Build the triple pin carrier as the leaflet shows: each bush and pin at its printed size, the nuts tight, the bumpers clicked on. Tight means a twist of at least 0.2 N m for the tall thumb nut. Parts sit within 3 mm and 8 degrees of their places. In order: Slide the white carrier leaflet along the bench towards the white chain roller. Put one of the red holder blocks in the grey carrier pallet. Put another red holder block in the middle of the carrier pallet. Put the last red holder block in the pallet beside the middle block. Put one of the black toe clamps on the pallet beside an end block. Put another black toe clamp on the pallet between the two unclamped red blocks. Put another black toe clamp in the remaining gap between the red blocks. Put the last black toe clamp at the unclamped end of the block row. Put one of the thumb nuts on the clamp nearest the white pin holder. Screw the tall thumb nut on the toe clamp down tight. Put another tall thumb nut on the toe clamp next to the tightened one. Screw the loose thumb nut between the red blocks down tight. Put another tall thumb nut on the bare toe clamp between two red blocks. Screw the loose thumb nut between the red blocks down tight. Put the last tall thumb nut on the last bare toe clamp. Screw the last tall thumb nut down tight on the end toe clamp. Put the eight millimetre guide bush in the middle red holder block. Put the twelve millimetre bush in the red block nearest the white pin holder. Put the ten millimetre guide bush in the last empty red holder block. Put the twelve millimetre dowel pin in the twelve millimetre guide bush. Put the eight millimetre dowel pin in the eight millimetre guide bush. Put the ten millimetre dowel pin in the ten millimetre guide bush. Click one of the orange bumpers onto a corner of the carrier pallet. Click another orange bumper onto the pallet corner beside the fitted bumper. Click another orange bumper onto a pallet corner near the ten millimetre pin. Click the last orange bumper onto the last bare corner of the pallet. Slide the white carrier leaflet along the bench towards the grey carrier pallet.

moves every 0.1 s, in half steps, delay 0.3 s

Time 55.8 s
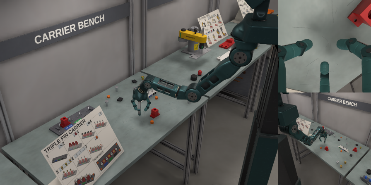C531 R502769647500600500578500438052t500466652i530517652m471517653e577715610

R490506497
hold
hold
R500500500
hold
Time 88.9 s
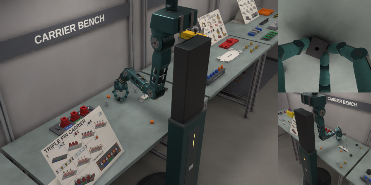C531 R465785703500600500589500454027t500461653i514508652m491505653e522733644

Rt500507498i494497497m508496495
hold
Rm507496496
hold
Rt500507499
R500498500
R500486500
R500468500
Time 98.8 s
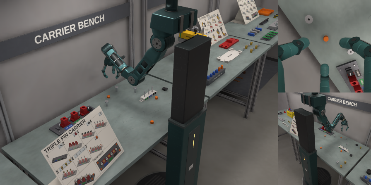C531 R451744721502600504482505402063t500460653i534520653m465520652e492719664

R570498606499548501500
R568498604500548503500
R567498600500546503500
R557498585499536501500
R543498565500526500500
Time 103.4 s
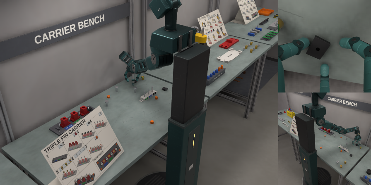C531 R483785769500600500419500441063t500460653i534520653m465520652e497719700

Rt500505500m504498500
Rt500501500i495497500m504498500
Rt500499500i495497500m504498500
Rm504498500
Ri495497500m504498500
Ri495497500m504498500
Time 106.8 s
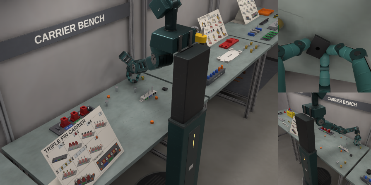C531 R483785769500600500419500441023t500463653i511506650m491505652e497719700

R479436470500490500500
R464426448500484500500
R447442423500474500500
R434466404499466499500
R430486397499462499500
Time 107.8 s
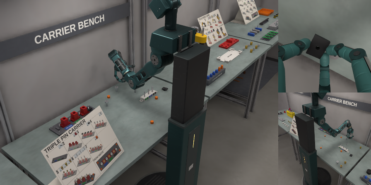C531 R459768736500600500450500413023t500462653i510506650m491505652e491738676

R427500397499456499500
R427500397499456501500
R429500399499456501500
R429498399499456501500
R429500396500456500500
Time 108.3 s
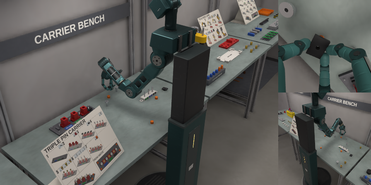C531 R441768710500600500486500401023t500462653i510506650m491505652e487742663

R429500396500456500500
R427498397499456501500
R427498397499458501500
R429500399499460501500
R427500397499460501500
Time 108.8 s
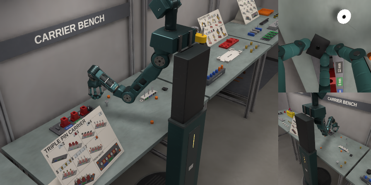C531 R421768681500600501528500404023t500462653i510506650m491505652e482743650

R427498397499460501500
R429498399499462501500
R434498407499466501500
R443498418499470501500
R457502441499480501500
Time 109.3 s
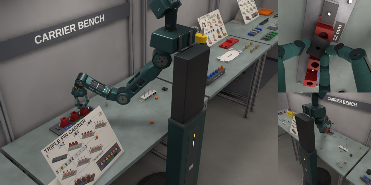C531 R400768652500600500563500422023t500462653i510506650m491505652e473737638

R474506466500488503500
R489508486
R497506497
hold
hold
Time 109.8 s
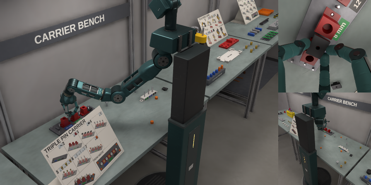C531 R389769635500600500577500437023t500462653i510506650m491505652e465730630

R500500500
hold
R500500500501500499500
R499506496508502494500
R496510493516504490500
R497508494511502491500t500507498i501500500m505495496
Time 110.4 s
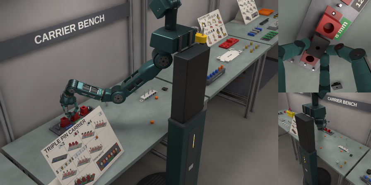C531 R388770635500600500577500437023t500462653i510506650m491505652e465730630

Rm505495496
Ri499499499m506497497
hold
hold
hold
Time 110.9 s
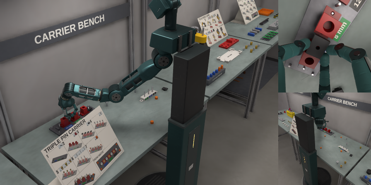C531 R388772634506600507576501435023t500462653i511506650m492505651e463726627

R499504499501500501500
R499508499503500503500
R501512499
R501512501
R501512501
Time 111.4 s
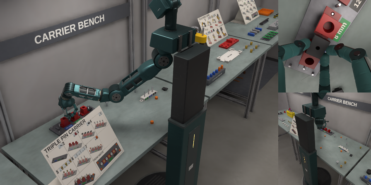C531 R388772634505600508576502436023t500463653i510506650m491505652e463727627

R500512500
R500514500
R500514500
R500516500
R500514500
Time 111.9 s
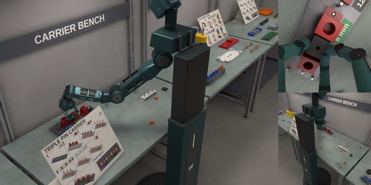C531 R388775634504600508576502435023t500463653i510506650m491505652e464728627

R501512501
R500508500
R500504500
hold
hold
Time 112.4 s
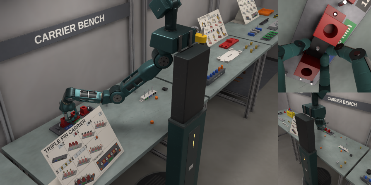C531 R388779634504600508576502436023t500463653i510506650m491505652e464728627

Rt500506498i502501500m502499498
R500500500t500503499i511506502m491505500
Rt500499499i521512503m478513501
Rt500498500i522513502m476514501
R500500500t500497500i515509501m478513501
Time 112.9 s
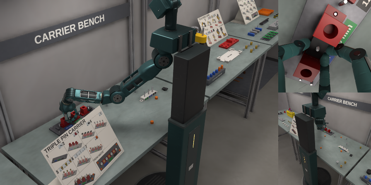C531 R388780634504600508576502435026t500462652i513507650m490506651e464728627

Rm490506500
Rt500499500
hold
Rt500501500
hold
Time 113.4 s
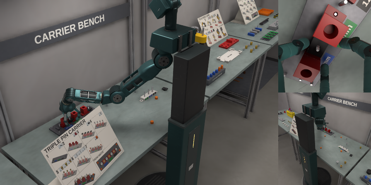C531 R388780634504600508576502436063t500460652i534520652m465520652e464728627

hold
R500478500490502504500
R501456501483502509500
R503446503487500507500
R501446501
R500462500
R499484499
hold
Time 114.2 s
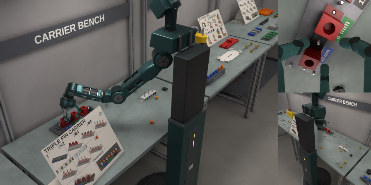C531 R388771634499600500576500435063t500460652i534520652m465520652e465729629

hold
hold
hold
B499500498
B498500492
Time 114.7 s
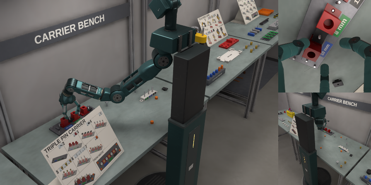C531 R388767634500600500576500435063t500460652i534520652m465520652e464729629

B496500483
B493500474
R503498503 B491500466
R503498503 B489500459
B487501451
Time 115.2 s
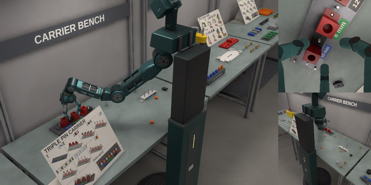C531 R389767637500600500574500433063t500460652i534520652m465520652e465728630

B485501444
B483501438
R502500501 B481501434
B480501429
B480501425
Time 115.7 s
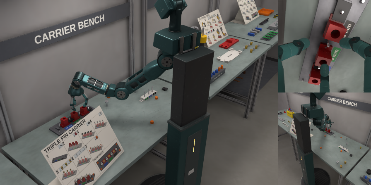C531 R400767662500600500560500420063t500460652i534520652m465520652e475729641

B479502422
B478502420
B478502420
B478502420
B479502421
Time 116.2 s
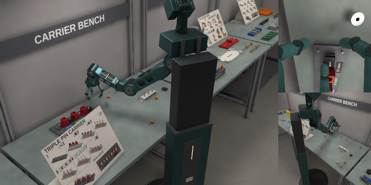C531 R422767689500600500538500407063t500460652i534520652m465520652e487729650

B479502423
B480502426
B481502430
B482502434
B483501440
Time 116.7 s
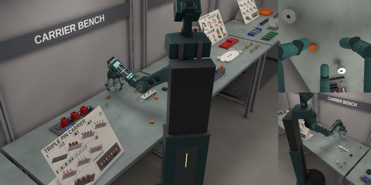C531 R456767714500600500508500400063t500460652i534520652m465520652e506729656

B485501447
B487501452
R498500500 B489501458
B491501467
B494501475
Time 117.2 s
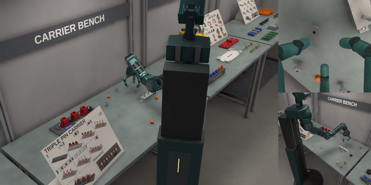C531 R487767725500600500483500401063t500460652i534520652m465520652e522729657

R498500501 B496501484
R498500501 B498501491
hold
hold
R519500505500502500500 B500500500
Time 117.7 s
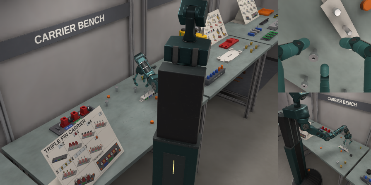C531 R503767728500600500472500404063t500460652i534520652m465520652e529729656

R542500509500506500500
R572500515500512500500
R597500523500516500500
R611500528500516500500
R616502528500518500500
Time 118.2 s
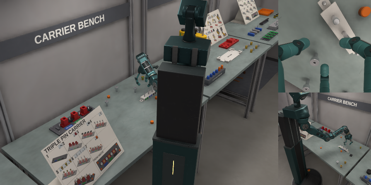C531 R507767729500600500470500405063t500460652i534520652m465520652e531729657

R601514523499516498500
R580528518499512498500
R549542511500508500500
R521548505
R507534502
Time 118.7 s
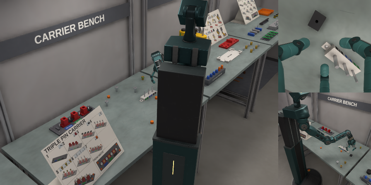C531 R536768736500600500455500411063t500460652i534520652m465520652e545731660

R500514500
hold
hold
R500500500
hold
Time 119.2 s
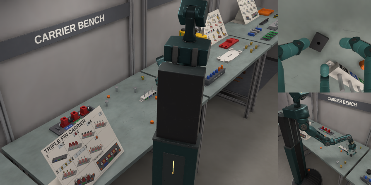C531 R543777738500600500452500412063t500460652i534520652m465520652e548733659

R500502500
R498510501
R494520502
R494528502
R498532501
R500524500
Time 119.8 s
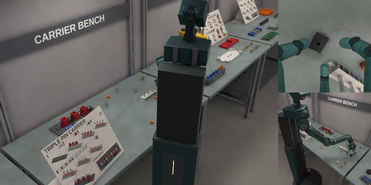C531 R542779738500600500452500412063t500460652i534520652m465520652e548733659

R502512499
hold
hold
Rt500502500i498499500m502499500
Rt500504500i496498500m504498500
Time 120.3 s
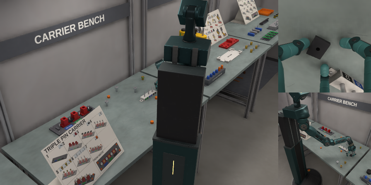C531 R542785738500600500452500412063t500460652i534520652m465520652e548734659

Rt500504500
Rt500499500i496498500m504498500
R500500500t500498500i496498500m504498500
Ri496498500m504498500
Ri496498500m504498500
Ri496498500m503498500
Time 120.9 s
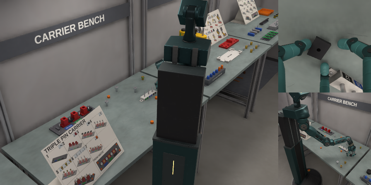C531 R542785738500600500452500412055t500464652i531518652m469518652e548734658

Ri496498500m503498500
Ri496498500m503498500
Ri496498500m503498500
Ri496498500m503498500
Ri496498500m503498500
